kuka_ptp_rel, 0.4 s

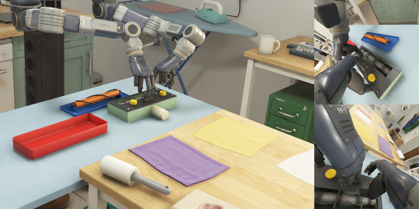R joints 9 101 -103 71 67 -75 84, 619 -29 89, 0 0 -100, 96 -28 0, 50, tips 14 14 124, 24 79 125, 7 79 125, -10 41 65, -21 39 59. L joints 5 86 -56 20 93 -99 -91, 618 73 90, 0 1 -100, 31 95 1, 50, tips 15 -15 125, 23 -79 125, 6 -79 125, -10 -40 66, -22 -39 59. Torso joints 525. Base. Camera 1862 -1255 768, -64 67 -38, 70 71 7

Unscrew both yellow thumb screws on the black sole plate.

R: PTP_REL {A1 -4.02, A2 -1.08, A3 -0.71, A4 -7.72, A5 1.39, A6 -13.90, A7 17.26}
R: GRIP(49.7)
L: PTP_REL {A1 0.00, A2 -0.07, A3 -0.01, A4 0.01, A5 -0.01, A6 0.05, A7 -0.03}
L: GRIP(49.5)
